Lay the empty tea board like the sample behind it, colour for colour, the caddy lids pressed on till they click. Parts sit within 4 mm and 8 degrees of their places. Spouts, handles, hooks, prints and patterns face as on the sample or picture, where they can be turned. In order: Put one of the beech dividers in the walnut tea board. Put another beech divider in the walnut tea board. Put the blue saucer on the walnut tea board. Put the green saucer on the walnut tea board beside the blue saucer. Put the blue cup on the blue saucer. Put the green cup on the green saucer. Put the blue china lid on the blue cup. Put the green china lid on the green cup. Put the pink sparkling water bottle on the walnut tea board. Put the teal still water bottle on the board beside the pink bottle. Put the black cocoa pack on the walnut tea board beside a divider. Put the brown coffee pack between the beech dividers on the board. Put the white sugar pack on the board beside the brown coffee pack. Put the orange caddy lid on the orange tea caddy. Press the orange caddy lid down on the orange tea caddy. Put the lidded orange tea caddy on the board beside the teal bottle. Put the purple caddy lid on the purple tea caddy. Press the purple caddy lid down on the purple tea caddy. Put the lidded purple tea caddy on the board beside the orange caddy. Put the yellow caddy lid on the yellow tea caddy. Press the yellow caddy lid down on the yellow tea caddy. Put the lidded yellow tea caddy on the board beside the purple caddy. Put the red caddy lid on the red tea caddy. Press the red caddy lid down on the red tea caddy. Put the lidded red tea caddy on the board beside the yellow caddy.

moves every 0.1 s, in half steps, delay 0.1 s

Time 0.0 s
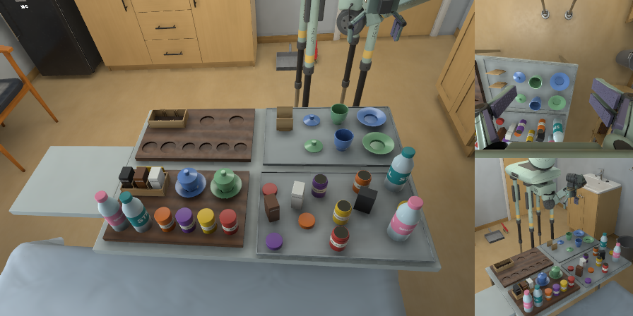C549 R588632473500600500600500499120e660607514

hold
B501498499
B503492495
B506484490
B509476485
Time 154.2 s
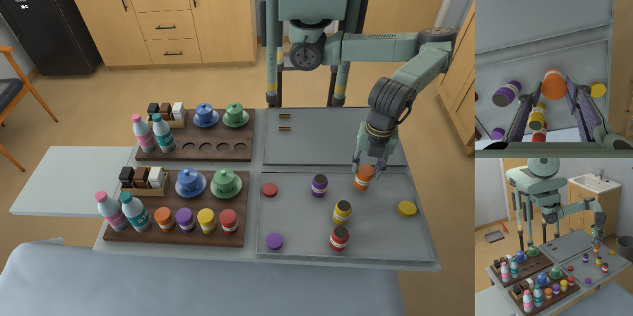C549 R569672382500600500596500470043e625628451

R500490500
hold
hold
hold
R500488500
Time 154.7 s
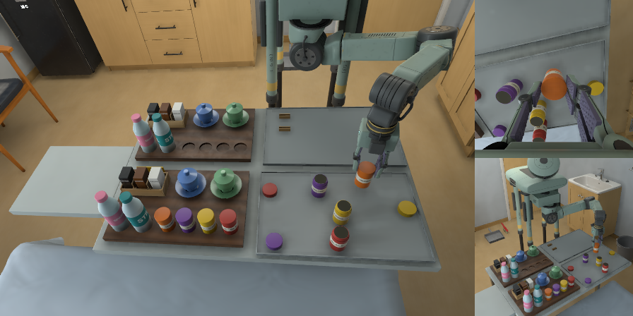C549 R569671382500600500596500470043e625628451

R498472501
R483454508500496500500
R462446513500492500500
R435446523500488500500
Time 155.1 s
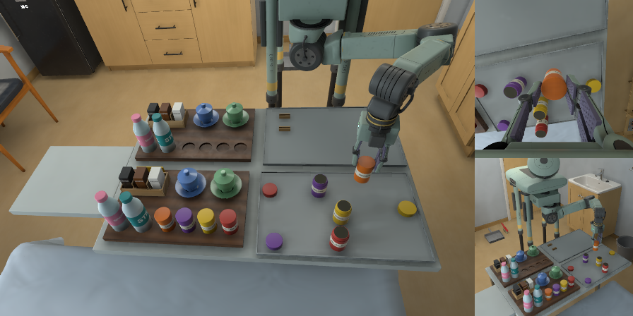C549 R566663383500600500596500473043e623623450

R414452532500482500500e472452476
R403466537502478499500e467450472
R396480541501478502500e463456468
R393496540501478502500e461460464
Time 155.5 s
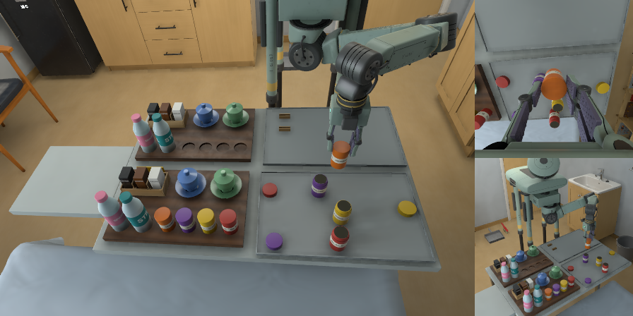C549 R546655391501600500599499487043e616613444

R393506540501476502500
R391512541501476502500e452484446
R391512541500476503500e446498438
R391512541500476503500e437508429
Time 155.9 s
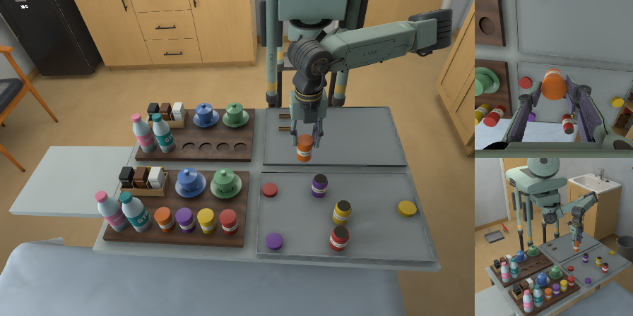C549 R524657399501600500600499505043e606608433

R391512541500476500500e429506428
R393512540500476500500e422510429
R393512540501476502500e415508433
R391512541500476503500e408498444
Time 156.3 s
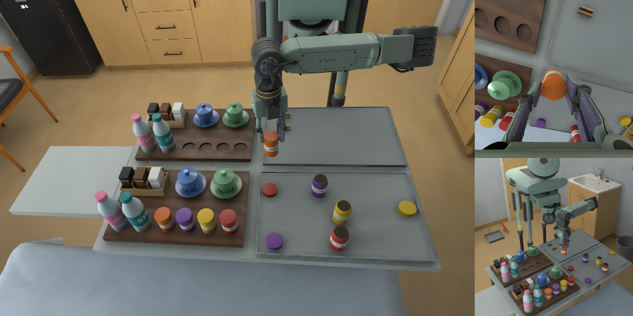C549 R500659408501600500597499522043e589609418

R394512539500478503500e403506447
R393512540501478502500e398504454
R391512541501476502500e391508457
R394510539498476501500e389512465
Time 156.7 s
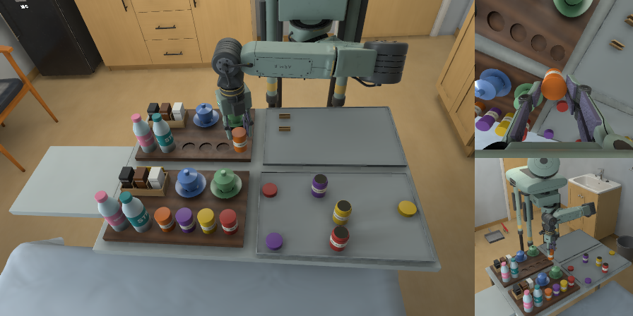C549 R478662416501600501592499538043e567610408

R393510540498476501500e388504477
R393512540498476501500e385510483
R391510541498476501500e383518487
R397512539501478502500e392512499
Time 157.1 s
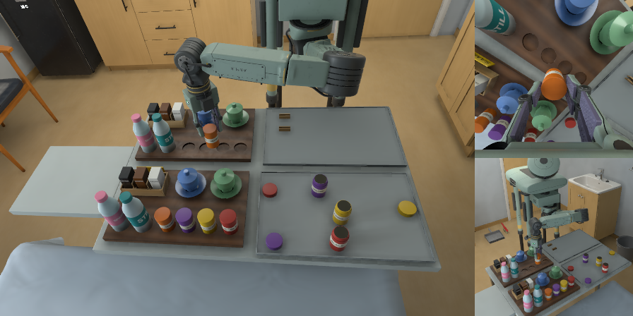C549 R455664425501600500584499554043e542612404

R400514537501478502500e397502509
R420522530500482503500
R447530519498488501500
R473534508
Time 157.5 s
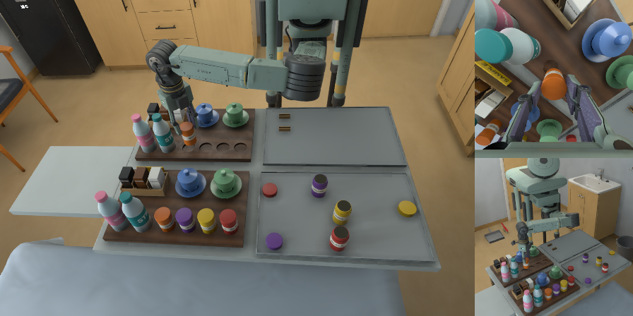C549 R438669432501600500577499564043e524613406

R493530500
R502518499
hold
hold
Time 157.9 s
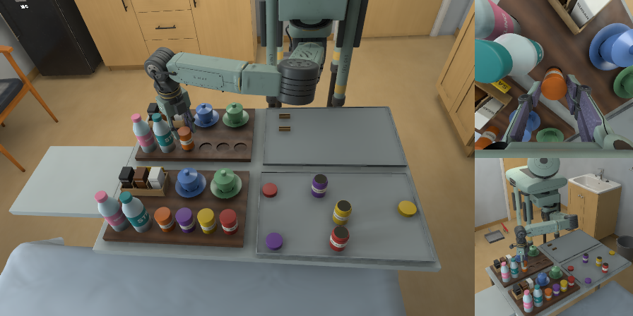C549 R437673432501600500576499565043e523615405

R500500500
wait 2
R500510500
R501520502500498500500
R500522503
R500518500500500500510
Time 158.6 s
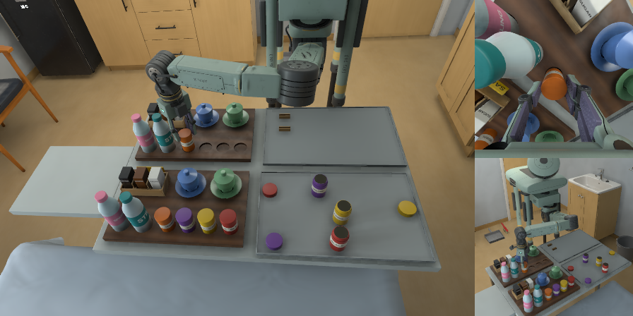C549 R437677432501600500576499565043e523616405

R500510500
hold
hold
R500498500
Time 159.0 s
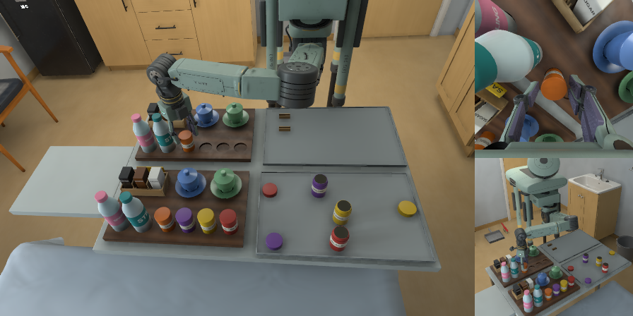C549 R437678432501600500576499565053e523617405

R500486500
R502472499500500500504
R507458492
R514450482500498500500
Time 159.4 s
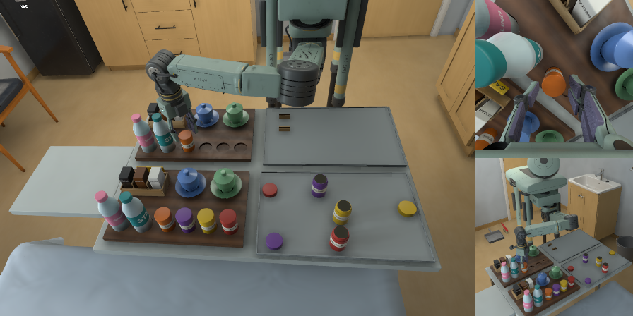C549 R438673432501600500576499565057e523615405

R532458456500494500500
R549474431500492500500
R562486416500492500500
R566488411500492500500
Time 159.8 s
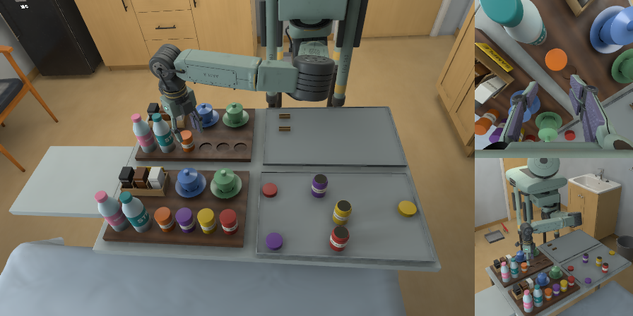C549 R447666419500600500573500568057e535613404

R568486407500490500500
R567486410500490500500
R568484407500492500500
R568484407499492498500
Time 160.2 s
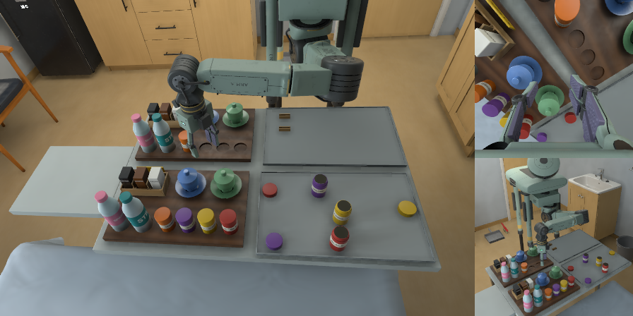C549 R461663399500600501568500573057e551614403

R567486410499490498500
R566488411499490498500
R567496410499492498500
R567506410500492500500
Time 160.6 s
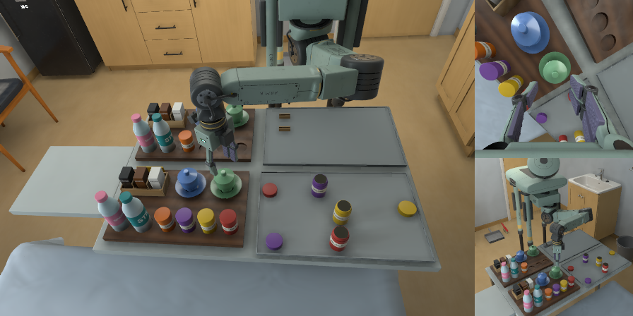C549 R475661380500600500563499577057e561615404

R568514407500490500500
R568520407499490498500
R566528411497492500500
R564538415497492500500
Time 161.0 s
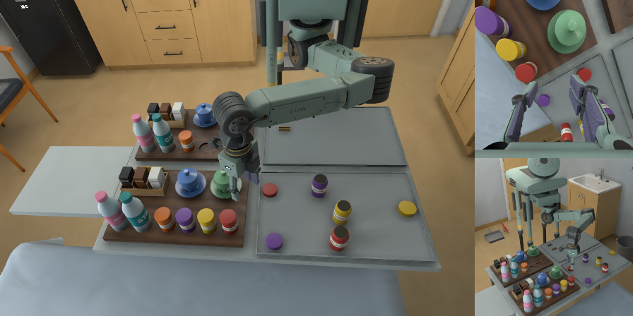C549 R490665361500600501558499581057e567619405

R562550416499492498500
R555556424500492500500
R545562439498494501500
R534562455497494500500
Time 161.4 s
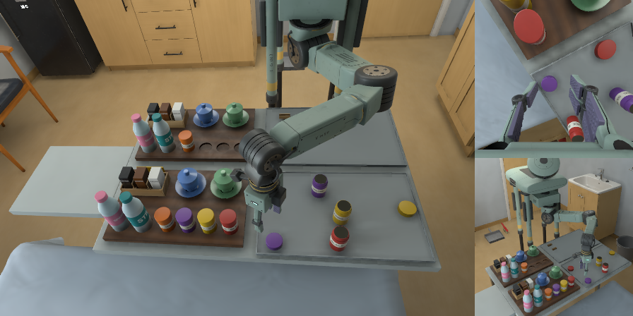C549 R502676345500600501554499584057e570626404

R516552475
R502536493
R498518501
R500506500
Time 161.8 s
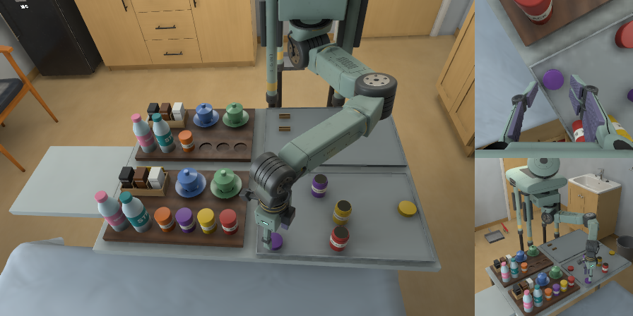C549 R504684342500600500552500585057e570630403

hold
hold
R498508501
R498514501
R499526498
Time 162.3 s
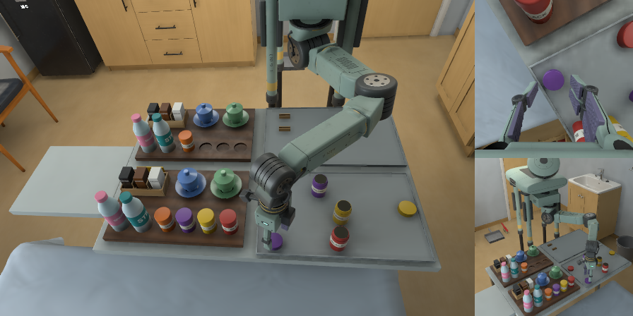C549 R504685342501600500552500585057e570630403

R499532498
R500530500
R500518500
R500510500
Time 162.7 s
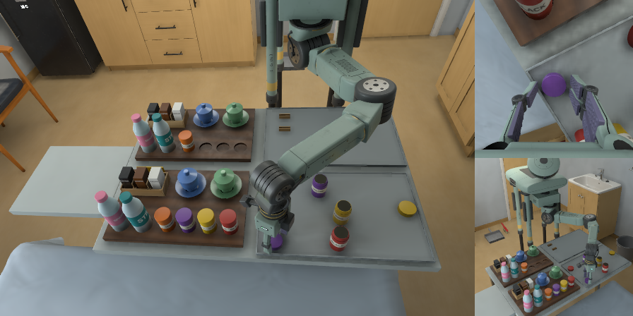C549 R504691342500600500552500585057e571633403

hold
hold
R500498500500500500471
hold
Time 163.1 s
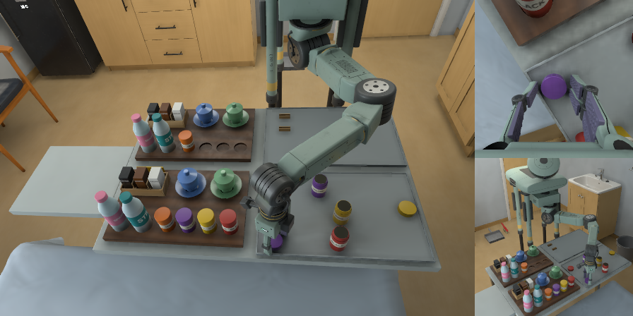C549 R504692342500600500552500585057e571633403

R500500500
hold
hold
hold
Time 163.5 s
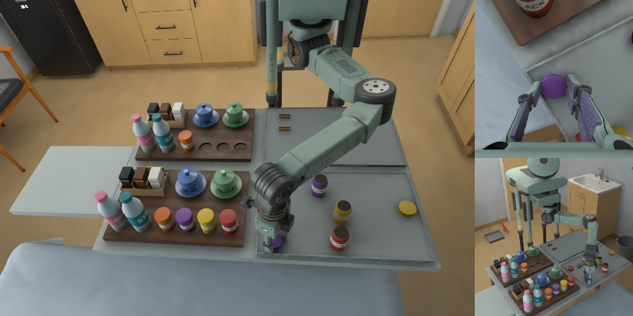C549 R504692342500600500552500585044e571633403

hold
hold
R500498500
R500490500
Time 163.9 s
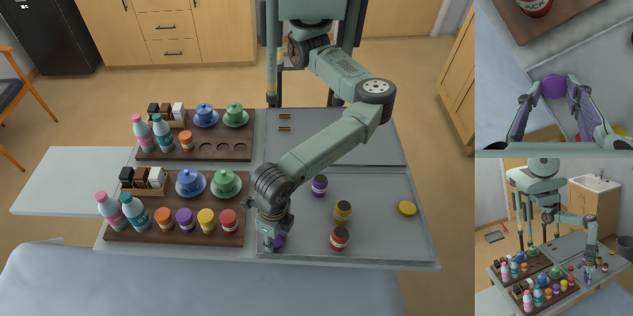C549 R504692342500600500552500585043e571633403

R500474500
R501450502
R504430505500498500500
R517424520500492500500
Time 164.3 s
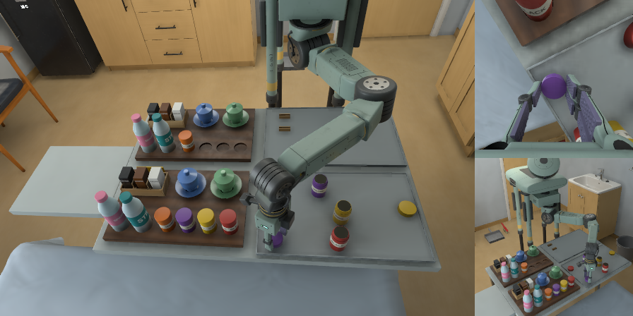C549 R504684342500600500552500585043e571628403

R535430536500486500500
R555446557500478500500
R564464569503474500500
R571474575503470500500
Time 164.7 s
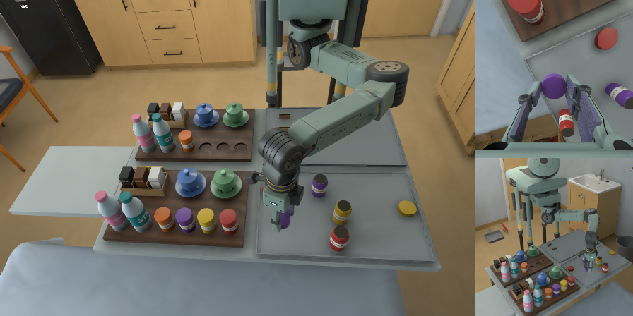C549 R512671351501600499541501591043e584621410

R571474575503470500500
R570474577502470499500
R570476577502470499500
R567482573503470500500
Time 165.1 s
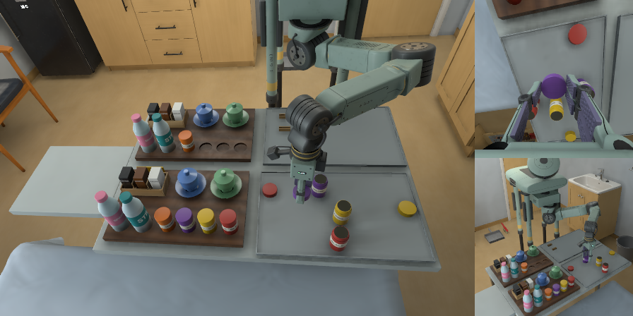C549 R527666367501600499521501598043e600617423

R562492566503474500500
R546516548503480500500
R528538531502488499500
R514542515502494499500
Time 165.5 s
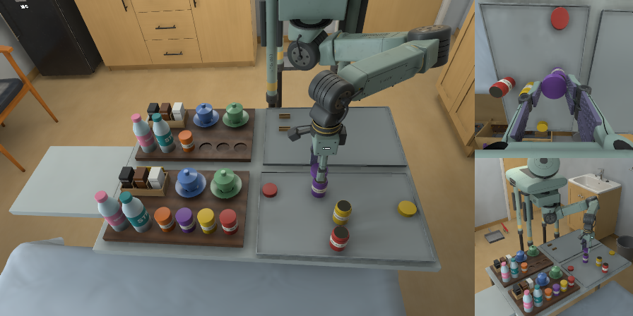C549 R538666379500600500504500600043e610617433

R505532504
R500516500
hold
R500502500
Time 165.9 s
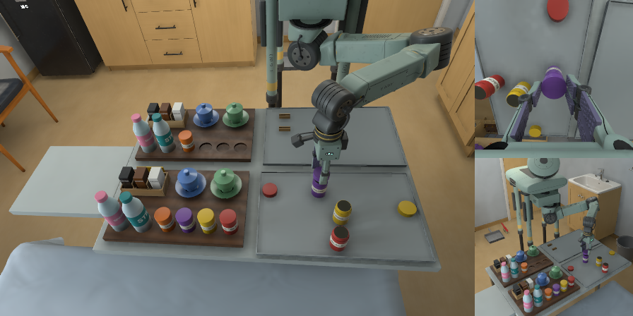C549 R539672381501600500503500600043e611619433

hold
hold
hold
R500508500
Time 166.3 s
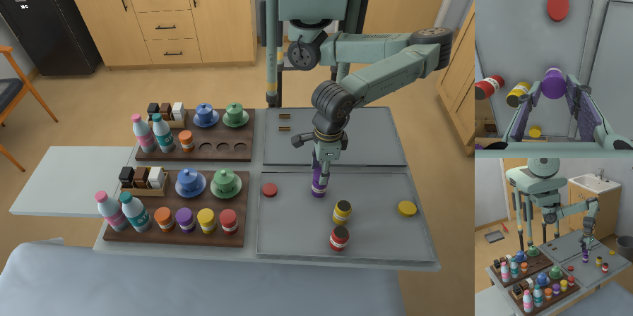C549 R539672381501600500503500600043e611619434

R500516500
R500524500
R500528500
R500526500
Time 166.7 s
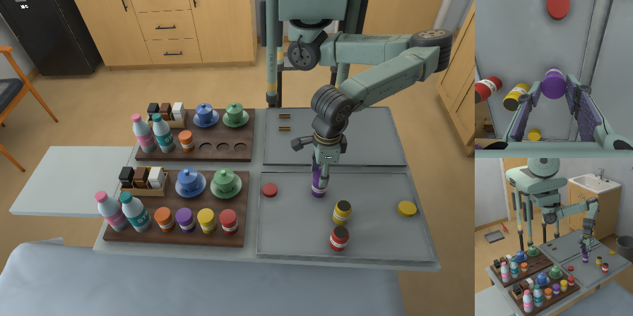C549 R539677381501600500503500600043e612621433

R500522500
R500520500
R500526500
hold
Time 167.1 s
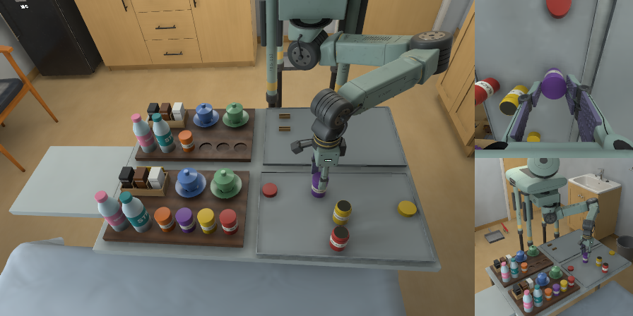C549 R539679381501600500503500600044e612622433

hold
R500502500
R500490500
R500470500
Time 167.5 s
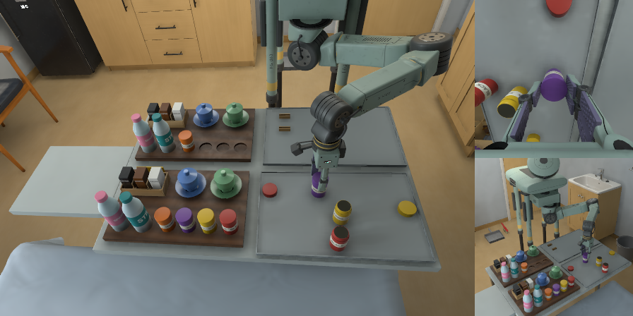C549 R539679380501600500503500600043e612622433

R500450500
R500456500
R500470500
R500486500
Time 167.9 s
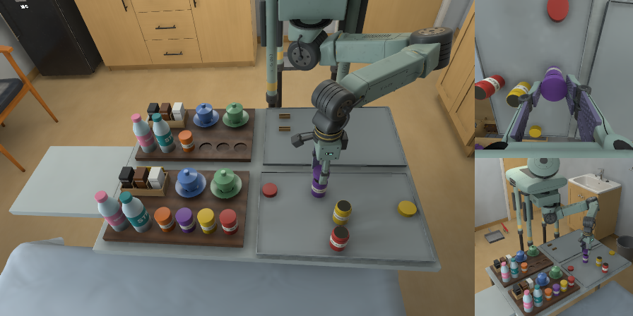C549 R539671381501600500503500600043e611619434

hold
hold
hold
R500512500
R500524500
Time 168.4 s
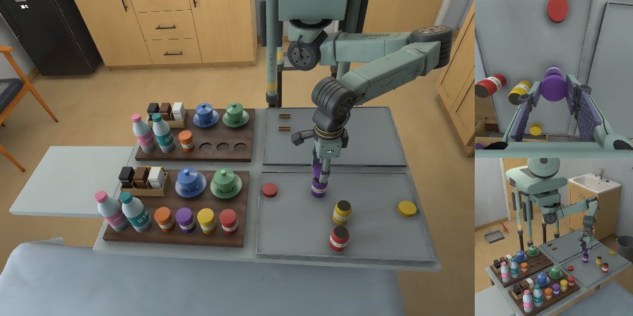C549 R539670381501600500503500600043e611619434

R500536500
R500540500
R500536500
R502522499498500501510
